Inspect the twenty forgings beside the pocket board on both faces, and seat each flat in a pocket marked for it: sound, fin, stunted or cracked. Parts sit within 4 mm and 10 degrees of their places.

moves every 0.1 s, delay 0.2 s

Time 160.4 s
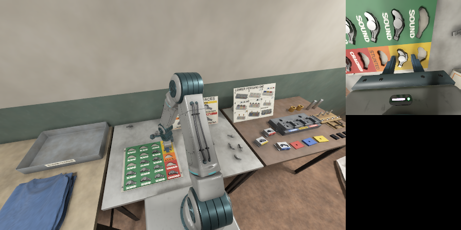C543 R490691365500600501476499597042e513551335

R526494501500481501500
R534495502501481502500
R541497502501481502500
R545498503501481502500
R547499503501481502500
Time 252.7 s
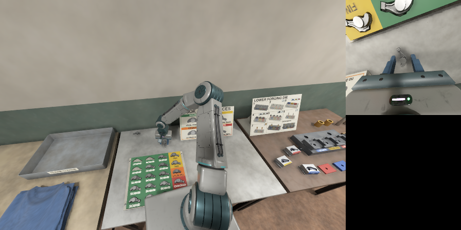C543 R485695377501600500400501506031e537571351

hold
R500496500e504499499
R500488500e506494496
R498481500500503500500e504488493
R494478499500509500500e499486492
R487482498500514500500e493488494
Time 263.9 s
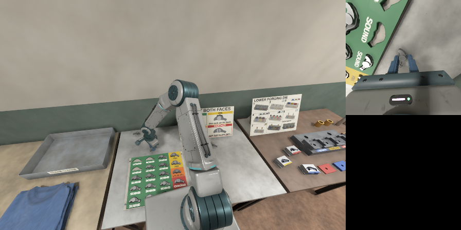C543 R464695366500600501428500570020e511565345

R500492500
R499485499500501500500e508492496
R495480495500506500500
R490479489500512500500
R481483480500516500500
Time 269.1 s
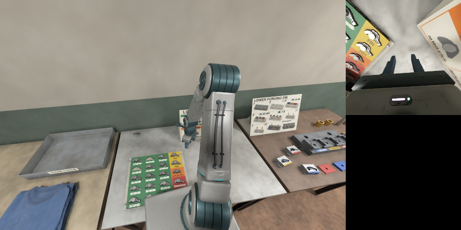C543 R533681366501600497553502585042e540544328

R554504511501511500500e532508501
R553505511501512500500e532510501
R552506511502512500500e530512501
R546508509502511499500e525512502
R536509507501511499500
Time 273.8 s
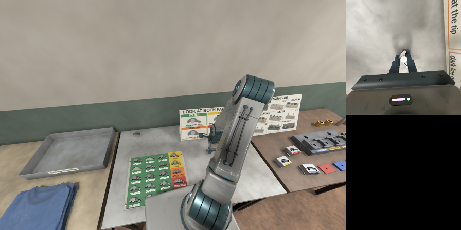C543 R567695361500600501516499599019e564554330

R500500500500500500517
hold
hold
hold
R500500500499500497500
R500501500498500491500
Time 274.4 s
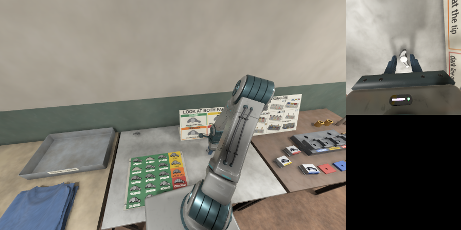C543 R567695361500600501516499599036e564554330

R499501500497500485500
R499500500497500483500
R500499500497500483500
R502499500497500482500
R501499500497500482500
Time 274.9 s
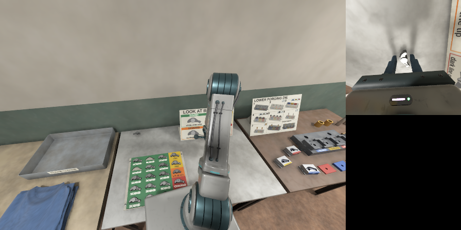C543 R567695361524597496516500599036e536555340

R500499501498499482500
R501499500498499482500e438526506
R501499500497500482500
R501499501497500483500
R501499501498500486500
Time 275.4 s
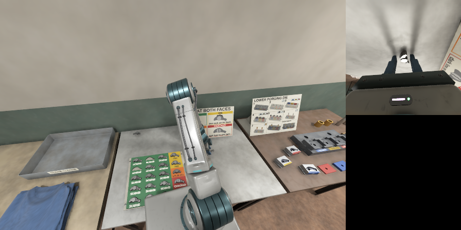C543 R567695361554584492515500599036e503567344

R501499500499500491500
hold
R500500499500500499500
hold
hold
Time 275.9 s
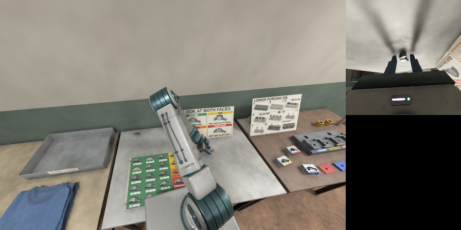C543 R567695361565575490515499599036e492574344

hold
R500500500500500500482
hold
hold
hold
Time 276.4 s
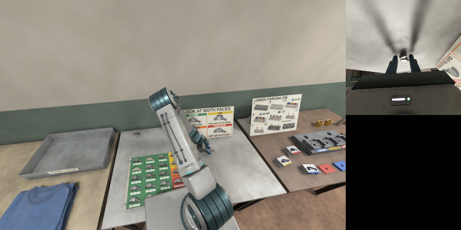C543 R567695361565575490515499599020e491574344

R500499500
R500492500
R500485500499499500500
R499484500495495500500
R498487500491490499500
R495490501489488499500
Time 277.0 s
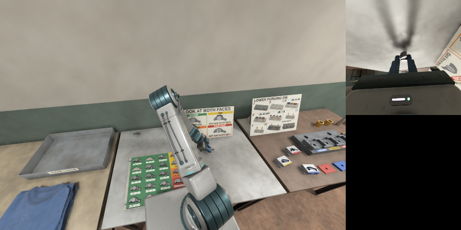C543 R567690361565575490512503599020e493570342

R492492500487487499500
R489493500487486500500
R486494500487486500500
R484495499486487499500
R482495500486487499500
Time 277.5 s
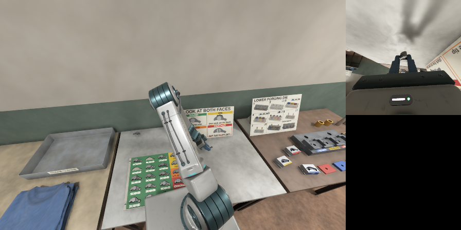C543 R562686361569572490487525596020e492566339

R480495500486488499500e501494496
R479495500486488499500
R478496500486487499500
R476497500486487500500
R475497500486488500500
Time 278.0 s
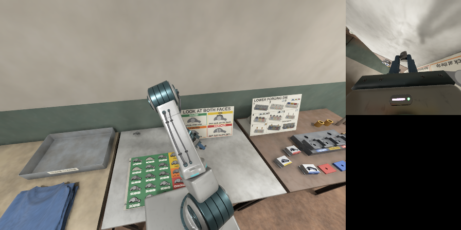C543 R551683361573567489467550580020e491563336

R475497500486488499500
R475497500485488499500
R474498500485488500500
R474498500485489500500
R474498500485489499500
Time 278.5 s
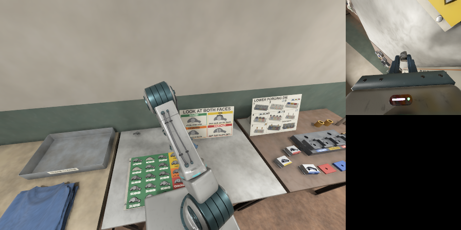C543 R537681361576564488451569554020e489563334

R473498500486488499500
R473498500486488500500
R473499500485489500500
R473499501485489500500
R472499501485489500500
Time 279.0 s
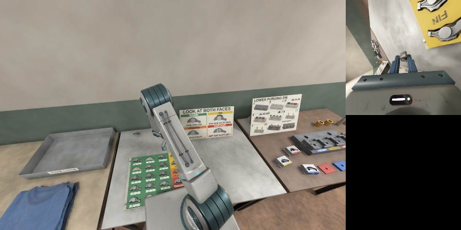C543 R522680361579560488444580521020e485565334

R472499500484489500500e496508503
R473500500484489500500e496509504
R473500501485489500500e494509503
R472500500485489500500
R474500500486490500500
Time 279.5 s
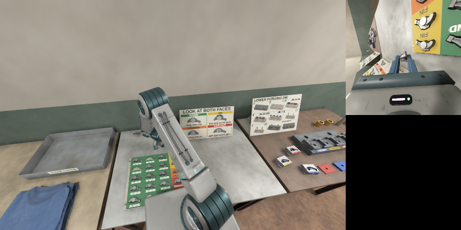C543 R506680361582556488443581485020e482569335

R484500500491494500500
hold
hold
hold
R488501500493495500500
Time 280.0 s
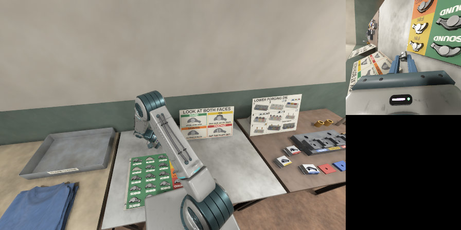C543 R499680361583554489445578469020e480572335

R477501500487491500500
R472501500484490499500
R473501501484490499500
R473502501484490500500
R473502500484490500500
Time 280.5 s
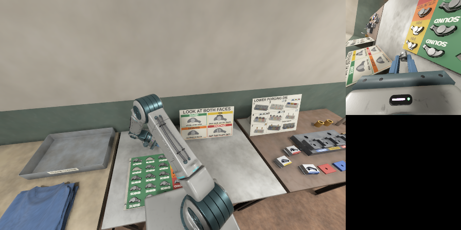C543 R488681361585551489452568445020e476578336

R474502500484490500500
R475502500484490500500
R477503500484491500500
R478504500483491500500
R480504500483491500500
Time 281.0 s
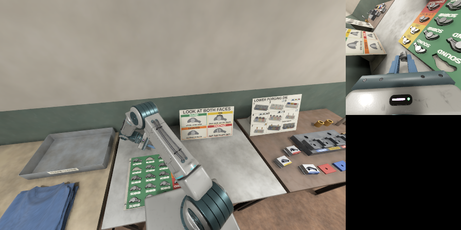C543 R474682361587548490464547419020e471587337

R481504500484491500500
R484505500484491499500
R487505500483491499500
R490505500483491500500
R493506500484492500500e500516504
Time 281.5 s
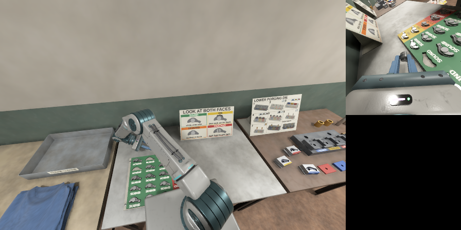C543 R464684361589544490480519404020e467597337

R494509500489494499500
R494512501493497500500
R490511501497498502500
R487510502500499504500
R484510502501500509500
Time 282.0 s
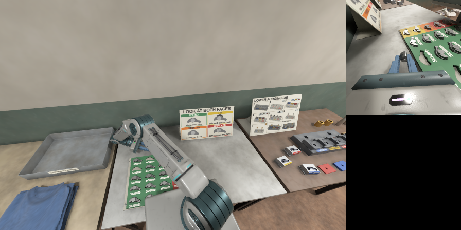C543 R460689361590543490489500401020e466605338

R484512501502500514500
R488510501502500517500
R491507501502500519500
R494504501502501520500
R496503500502501520500
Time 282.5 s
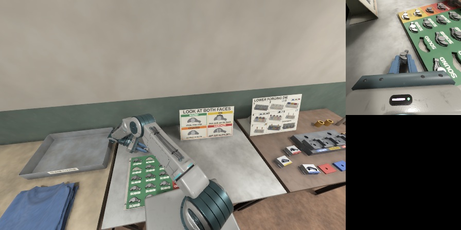C543 R453694362576564492490500401020e469599339

R497502500502500519500
R497501500502500519500
R498500500502500517500
R500500500501500514500
R500500500501500508500
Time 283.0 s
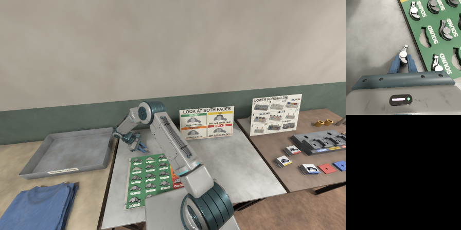C543 R451695362550586495489501401020e481584343

R500500500500501503500
hold
hold
R501501500501500507522e513493504
R502501500502500513500
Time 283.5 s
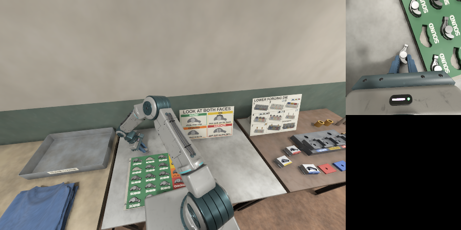C543 R451695362544590495489500401020e484581343

R503499501502500516500
R501499500502500517500
R500499500502500517500
R501499500502500517500
R501499500501500515500
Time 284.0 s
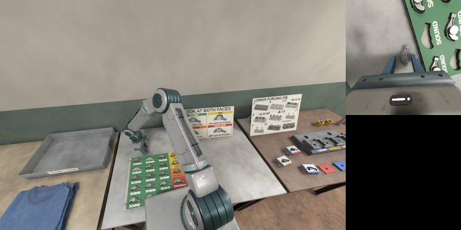C543 R452695362517599499489501401042e497572345

R500499500501500511500
R500500500500500506500
hold
R500500500
hold
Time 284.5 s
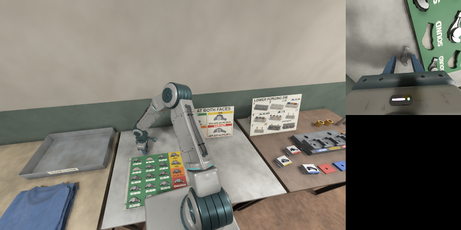C543 R452695362500600500489500401042e505568346

R499500500500500500460
R500500500500500500460
R500500500500500500460
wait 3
R500499500500500500476
hold
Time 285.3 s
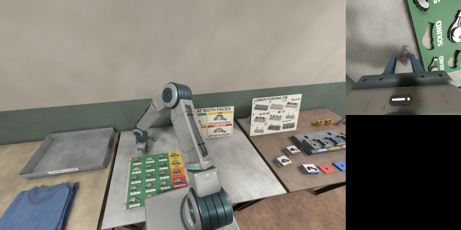C543 R452695362500600500489500401020e505568346

R500498500
R500493500
R500485498
R497477487500496500500
R493473474500492500500
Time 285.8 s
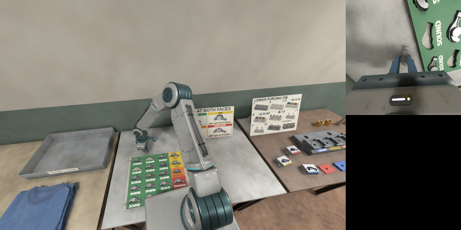C543 R452693362500600500489500401019e506566344

R488477462500491500500
R486485453500490500500e489484483
R485495450500489500500
R486502451500489500500
R489510461499490499500
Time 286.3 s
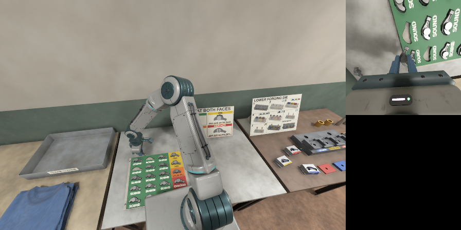C543 R446682344500600501504501400019e502556335

R493516473499492500500
R497515487
R499511495500499500500
R500505499
hold
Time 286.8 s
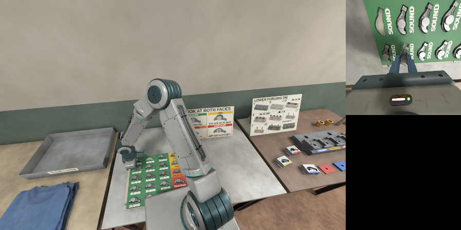C543 R442688328500600500518500402019e492558333

hold
hold
hold
R500504501
R500509501
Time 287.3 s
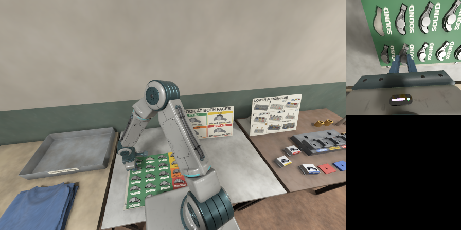C543 R442689328500600500518500402019e492559333

R500509501
R500506500
R500502500
hold
hold
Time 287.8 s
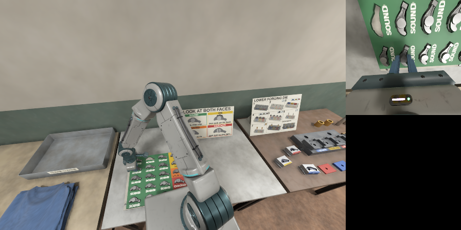C543 R442693329500600500518500402019e490561333

hold
R500500500500500500515
hold
hold
hold
R500496500
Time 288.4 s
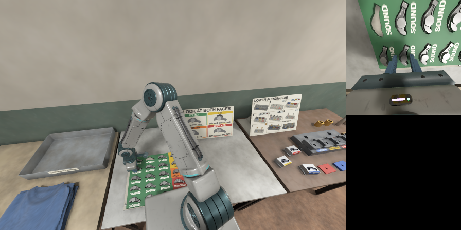C543 R442693329500600500518500402034e490561333

R500489500
R498483509501503501500
R495479524504508504500
R492481538505511506500e515491500
R490487546505511506500e513499506
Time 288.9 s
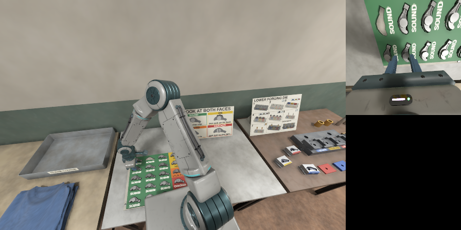C543 R441686334498600503512503401034e494557332

R490493550505510505500e509504509
R490495551505510505500
R490496551505510506500
R490497551504509506500
R490499552504509506500
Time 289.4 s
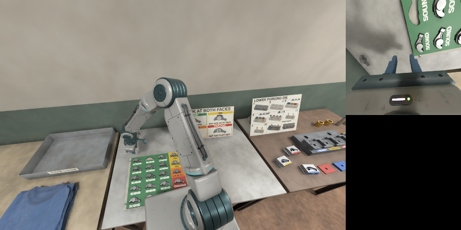C543 R435682360489598513492512401034e499559336

R490500552505510506500
R490502551505510506500
R489503550505510507500
R490506547505509507500e498521512
R492508540505509506500
